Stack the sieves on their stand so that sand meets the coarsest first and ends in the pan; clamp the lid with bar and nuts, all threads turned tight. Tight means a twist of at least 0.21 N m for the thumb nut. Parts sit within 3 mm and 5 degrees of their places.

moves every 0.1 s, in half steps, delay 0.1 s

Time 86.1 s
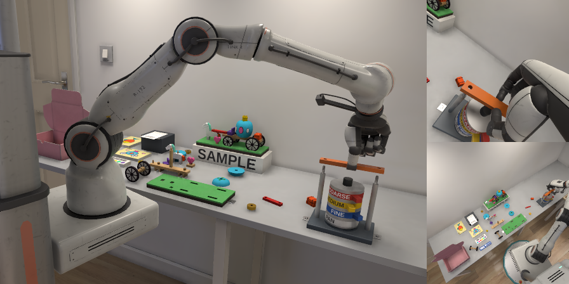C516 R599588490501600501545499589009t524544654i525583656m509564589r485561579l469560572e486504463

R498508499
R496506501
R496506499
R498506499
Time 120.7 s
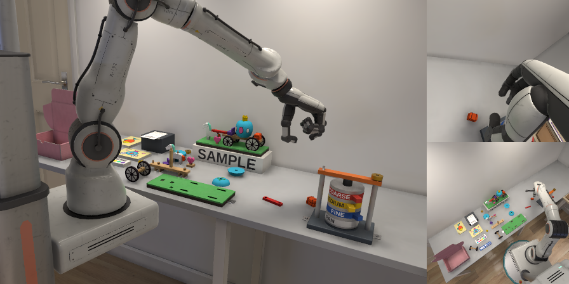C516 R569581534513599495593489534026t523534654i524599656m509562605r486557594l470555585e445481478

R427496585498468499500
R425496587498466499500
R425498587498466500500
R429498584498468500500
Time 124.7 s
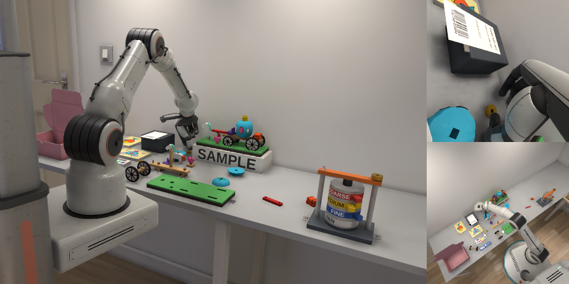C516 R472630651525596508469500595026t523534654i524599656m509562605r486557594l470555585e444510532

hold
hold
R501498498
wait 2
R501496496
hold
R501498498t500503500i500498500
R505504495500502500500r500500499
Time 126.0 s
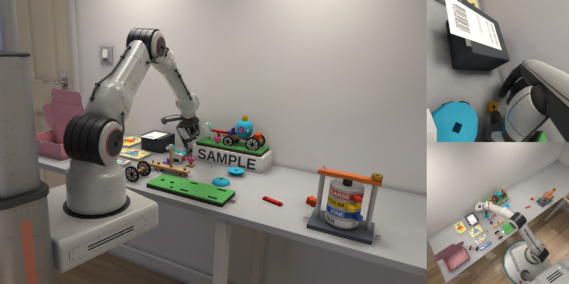C516 R473633650524597508470500595019t524538654i524596656m509562604r486557592l470556583e446511533

R503518495
hold
Rt500499500
hold
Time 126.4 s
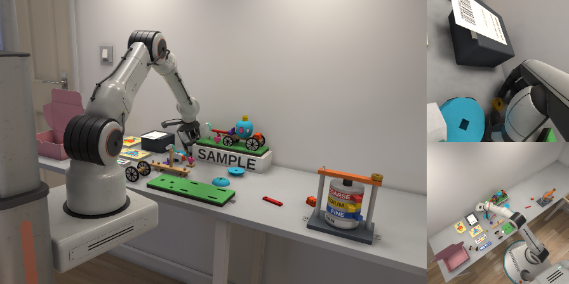C516 R474636649524597508471500596020t524537655i524596656m509562605r486557594l469556585e446512533

Rt500499500i499501501
Rt500503500i499498501
R501502498t500509500i500493501
R501504498t500505500i500496500
Rt500502499i500498499m500500499r500500499l501500499
Rt501503498i501496498m500499495r500500496l501500496
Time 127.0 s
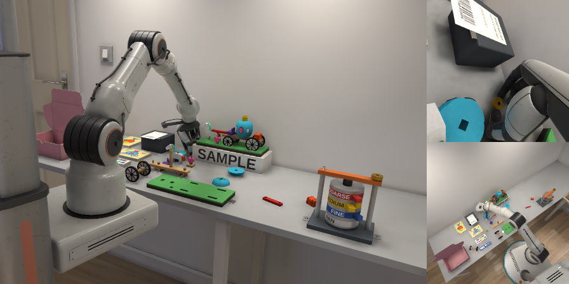C516 R474636650524597508471499596012t524543655i524592656m509562605r486557594l469556585e446512534

Rt501505498i501494498
Rm500500495r500500496l501501496
Rt501505499i501495499m500500495r500500496l501501496
Rr500500496
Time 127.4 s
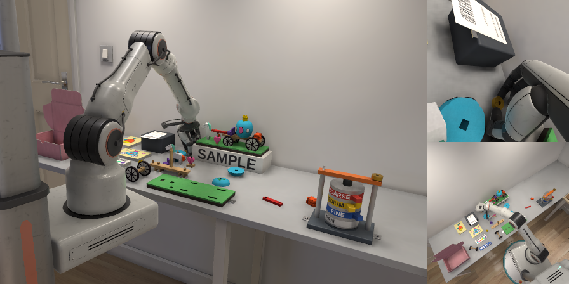C516 R474636649524597508471500596010t524545653i525590655m509561599r486557589l470556580e446512534

R499498496i501495499m500500496r500501496l500501497
R499486496t500505499m500500496r500501496l500501497
R499466496i501494498m500500496r500501496l500501497
R501432498i500494498m500500496r499501496l500501497
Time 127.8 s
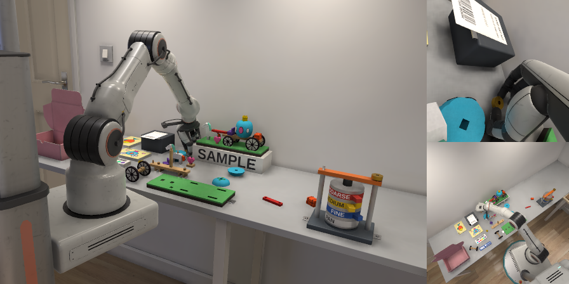C516 R474635649524597507471500596009t525545654i525590655m509562594r486558584l470558576e446510532

R500408498t501506498i501494498m500501497r499501497l500501497
R501392498r499501497
R501388496i501493498m500502498r500502498
R503388495
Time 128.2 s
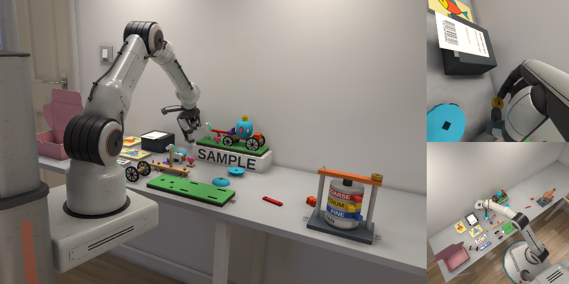C516 R474615649525597508471499596009t525545654i525589655m509562590r486559580l469559573e443502525

R506394490
R516412475498504500500
R530428457498506500500
R544454437500508500500
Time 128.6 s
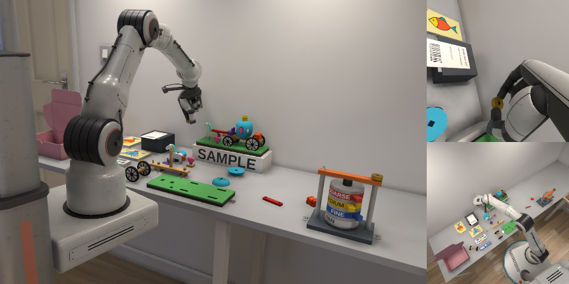C516 R476595646525597507472500596010t525545654i525589656m509564589r486560580l469559573e442495517

R553472425500510500500
R561486414498512500500
R564488411498512500500
R567490407498514499500
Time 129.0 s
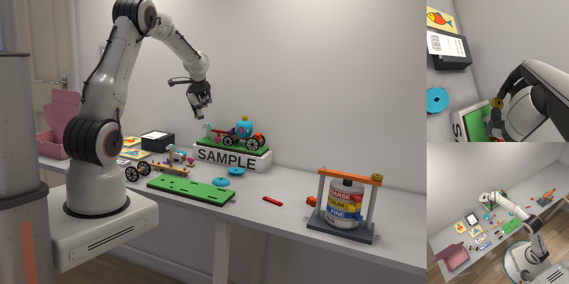C516 R488589630525597506480499598010t525545654i525589656m509564589r486560580l469559573e442488505

R565490407498514499500
R565492407498512500500
R566490409498512500500
R566492409498512499500
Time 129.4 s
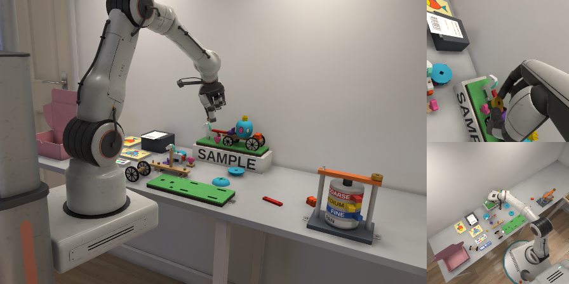C516 R502587610525597504489499599010t525545654i525589656m509564589r486560580l469559573e441484493

R564490410498512499500
R567490407498514499500
R565490407498514500500
R565492407498514500500
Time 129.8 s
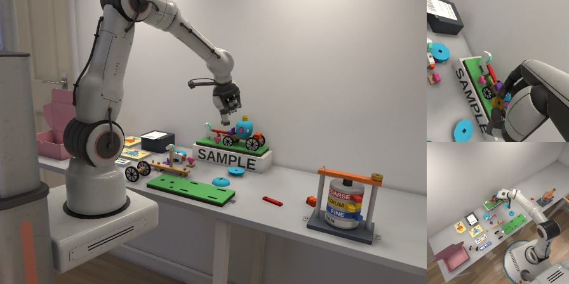C516 R516585591526597501499499600010t525545654i525589656m509564589r486560580l469559573e440481485

R567492407498512499500
R566490409498512499500
R566490409498514499500
R566490409498514500500
